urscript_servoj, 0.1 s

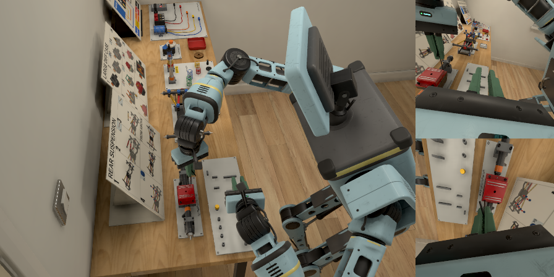R joints 142 10 -107 75 -68 83 126, 564 -28 148, 1 -1 -100, 91 42 0, 2. L joints 79 51 -45 126 -68 47 -36, 419 57 188, 1 -96 -28, -100 -1 -1, 16. Torso joints 348. Base. Camera 603 755 1147, -8 -68 -73, -99 12 0
servoj([2.4701, 0.1732, -1.8632, 1.3126, -1.1823, 1.4549, 2.2073]) # right
rq_move(249) # right
servoj([1.3803, 0.8884, -0.7846, 2.2025, -1.1927, 0.8157, -0.6292]) # left
rq_move(218) # left
set_torso([0.348])
set_base([0.000, 0.000, 0.0000])

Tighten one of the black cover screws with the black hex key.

servoj([2.4824, 0.1673, -1.8865, 1.3105, -1.1622, 1.4416, 2.4359]) # right
rq_move(255) # right
